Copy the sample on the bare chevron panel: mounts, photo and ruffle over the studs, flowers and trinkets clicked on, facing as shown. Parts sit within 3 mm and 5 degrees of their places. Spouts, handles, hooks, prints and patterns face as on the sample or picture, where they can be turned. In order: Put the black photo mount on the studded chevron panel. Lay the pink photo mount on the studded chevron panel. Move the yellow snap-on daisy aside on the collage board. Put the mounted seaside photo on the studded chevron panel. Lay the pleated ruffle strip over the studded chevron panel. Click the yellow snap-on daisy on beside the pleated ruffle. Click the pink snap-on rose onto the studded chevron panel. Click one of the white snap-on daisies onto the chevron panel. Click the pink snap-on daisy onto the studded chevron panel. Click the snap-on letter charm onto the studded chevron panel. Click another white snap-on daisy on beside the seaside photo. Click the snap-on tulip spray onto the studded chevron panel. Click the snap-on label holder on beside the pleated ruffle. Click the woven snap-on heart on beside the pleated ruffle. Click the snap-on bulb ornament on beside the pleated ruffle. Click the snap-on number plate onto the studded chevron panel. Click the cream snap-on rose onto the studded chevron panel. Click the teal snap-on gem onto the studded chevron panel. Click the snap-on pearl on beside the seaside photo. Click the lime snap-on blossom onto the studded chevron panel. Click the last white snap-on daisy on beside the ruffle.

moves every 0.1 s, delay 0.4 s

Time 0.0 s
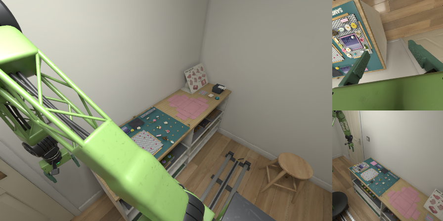C539 R371684343500600500433500426104e405511329

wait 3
Re503501499
R500499500
R500499500e507502497
Re509502496
Re510504496
Re510503496
Re511504495
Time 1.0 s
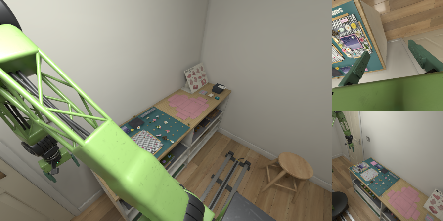C539 R371683343500600500433500426104e405510328

Re512505495
Re514505494
R500499500e514506494
Re515507494
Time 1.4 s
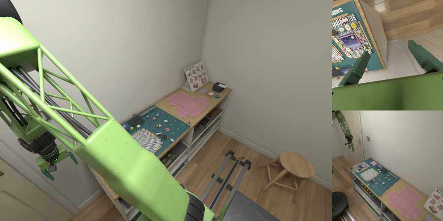C539 R371677343500600500433500426104e409506327

Re516507493
Re516508493
Re516509493
Re516509493
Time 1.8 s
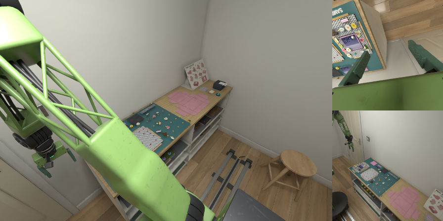C539 R371670343500600500433500426104e415501325

Re516510493
Re516510493
Re516510493
Re516511493
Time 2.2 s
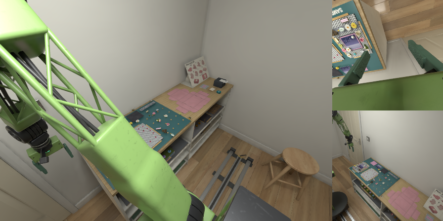C539 R371661343500600500433500426104e421496322

Re516511493
Re515512494
Re515512494
Re515512494
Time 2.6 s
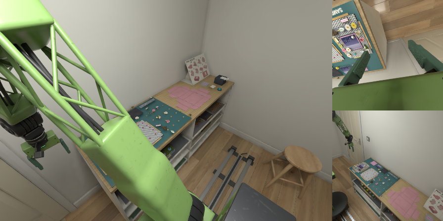C539 R371651343500600500433500426104e428491319

Re515513494
Re515513494
Re514514494
Re514514494
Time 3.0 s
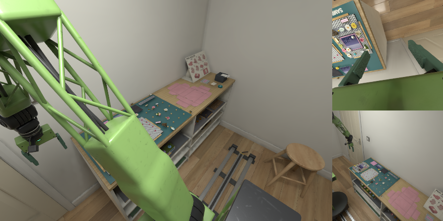C539 R371642343500600500433500426104e435487316

Re513513495
R500501500e510511496
Re508509497
Re507508497
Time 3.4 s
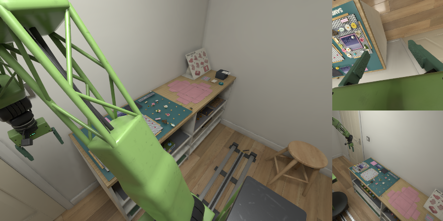C539 R371634343500600500433500426104e441484313

Re505507498
Re504506498
hold
R500501500
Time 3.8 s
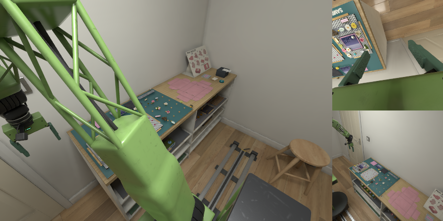C539 R371627343500600500433500426104e446482311

Re501502500
hold
hold
hold
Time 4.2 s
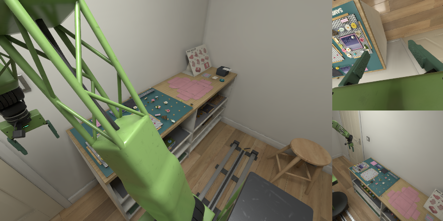C539 R371624343500600500433500426104e448481311

hold
B500499498
B500491489
B500477472
B500461455
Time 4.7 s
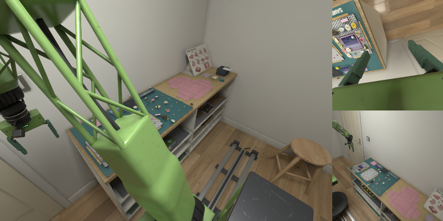C539 R371623343500600500433500426104e448480310

B502451442
B504446437
B506448438
B508455446
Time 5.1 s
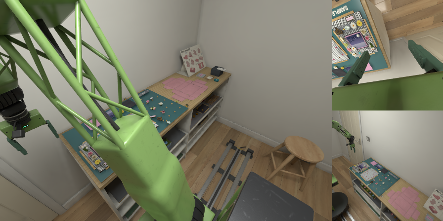C539 R371623343500600500433500426104e446480308

B507468459
B504483478
hold
hold
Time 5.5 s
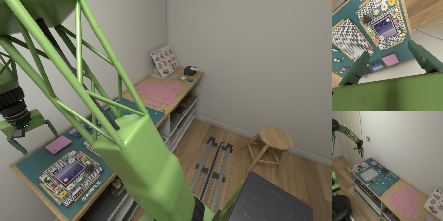C539 R371623343500600500433500426104e446481306

hold
hold
hold
hold
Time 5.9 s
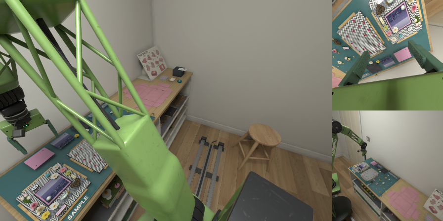C539 R371623343500600500433500426104e448480311

R500505500e500505500
R500513500e500513500
R500521500e499520500
R500525500e498523501
R500526500e497523501
R500523500e499522501
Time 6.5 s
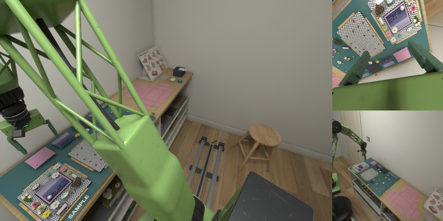C539 R371623343500600500433500426104e448481311

R500521500e500521500
R500518500e502520499
R499511500e504516498
R500503500
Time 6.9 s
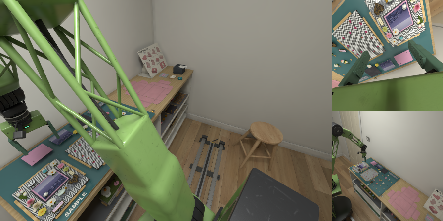C539 R371625343500600500433500426104e447481311

hold
hold
hold
hold
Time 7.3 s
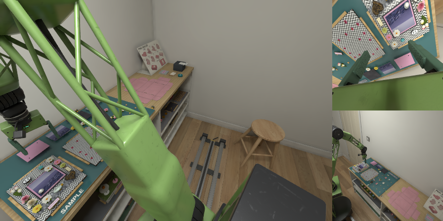C539 R371624343500600500433500426104e448481311

R499500504500501500500
R498500510500504500500
R496501525500510500500
R494501539500516500500
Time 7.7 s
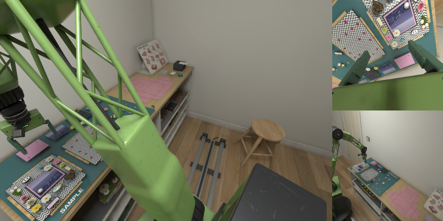C539 R371623343500600500433500426104e448480310

R492501553500521500500
R491500560500524500500
R491502564500525500500
R490507564501525500500
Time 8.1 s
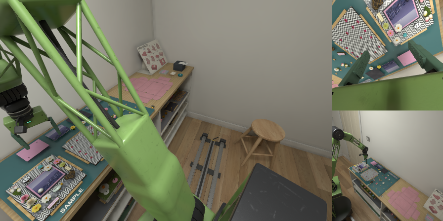C539 R370623348500600500428500431104e447481313

R490517564501525500500
R490527564501525500500
R490534564500525500500
R490536564500525500500
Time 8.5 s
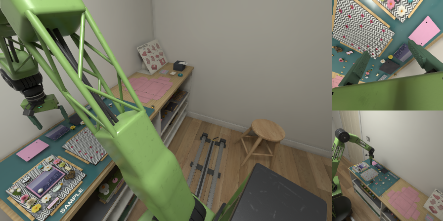C539 R366624376500600499407500463104e442487326

R490538564501525500500
R490538562501525500500
R491536555501523501500
R493533547501519501500
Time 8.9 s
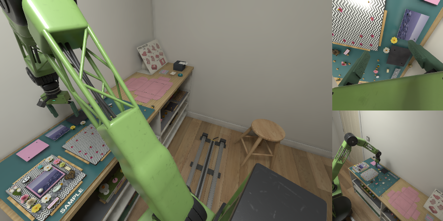C539 R361635403500600499400500499104e433498345

R495523530501512500500
R497512515501506500500
R498504505
hold
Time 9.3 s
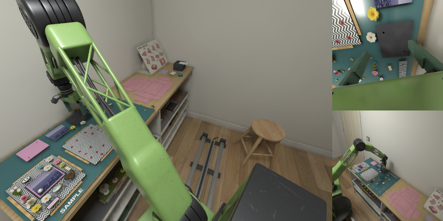C539 R357651428500600499406500534104e425514365

hold
R500500499
hold
hold
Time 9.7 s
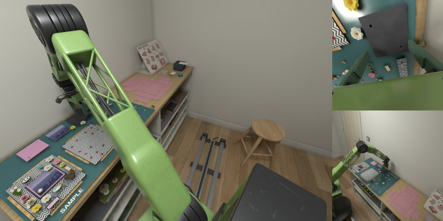C539 R356655435500600500409500542104e422521371

hold
hold
hold
R499500499
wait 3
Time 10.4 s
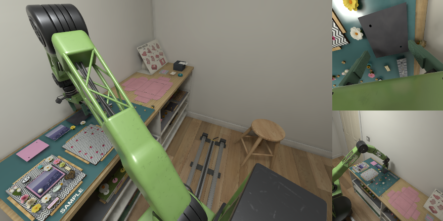C539 R356656434500600500409500542104e422521371

R500507499500501500500
R500513498
R500515499
R501513500
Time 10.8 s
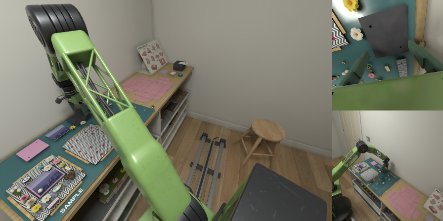C539 R356656434500600500409500542104e421521371

R500511500
R500510500
R500507499
R501505499
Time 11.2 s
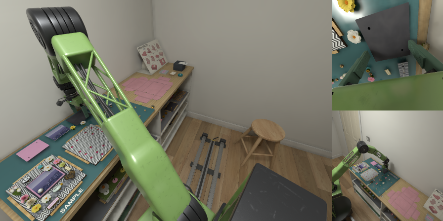C539 R356660434500600500409500542104e420522372

R503502498
R506502497
R509501496
R509502496
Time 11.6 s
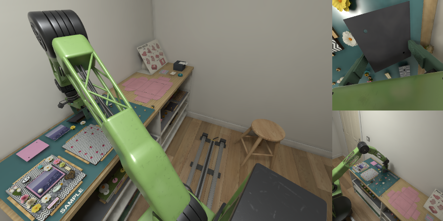C539 R356664434500600500409500542104e419524373

hold
hold
R500504500
R496504502
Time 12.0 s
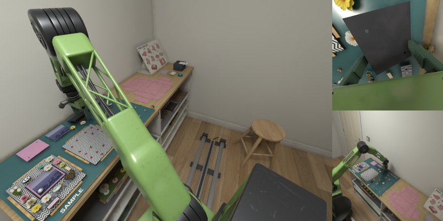C539 R358664433498600501410498543104e420523373

R493505503
R493505504
R494504503
R495503503
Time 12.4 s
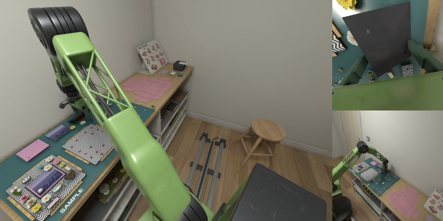C539 R358664433498600501410498543104e421522373

R498502501
R501501499
R505500497
R508500496
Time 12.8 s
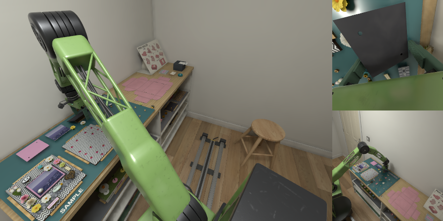C539 R355665434499600500409499542104e419525374

R506500497
hold
R497500502
R494500503
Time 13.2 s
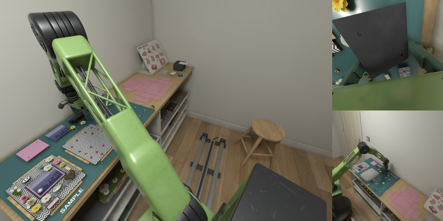C539 R356665434500600500409500542104e418525374

hold
R498500501
hold
hold
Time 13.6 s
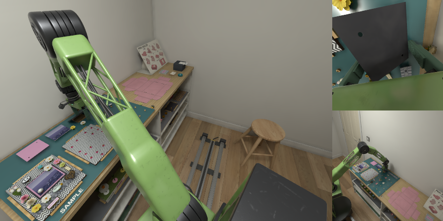C539 R357665434500600500409500542104e419524374

hold
hold
R500500500500500500497
hold
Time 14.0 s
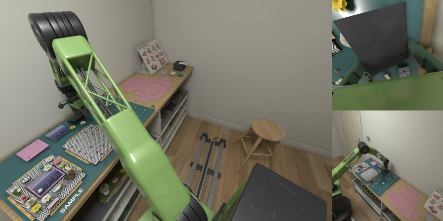C539 R356665434500600500409500542104e418525374

hold
hold
hold
hold
R500495500
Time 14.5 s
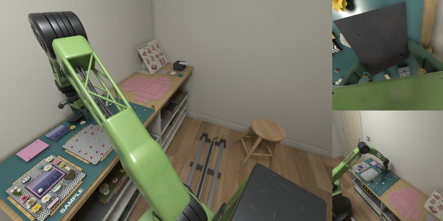C539 R356665434500600500409500542103e418525374

R501488499
R503478496
R507472491
R516478480
R525489470
R533497461
R538499455
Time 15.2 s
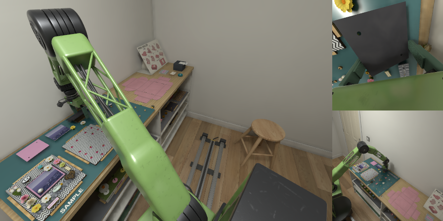C539 R356660433500600500409500542103e420522372

R540499452
R539499452
R539499453
R538500454
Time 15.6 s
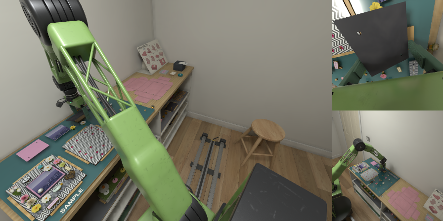C539 R366654422500600500409500542103e427511364

R534504459
R528507466
R518508479
R509508489
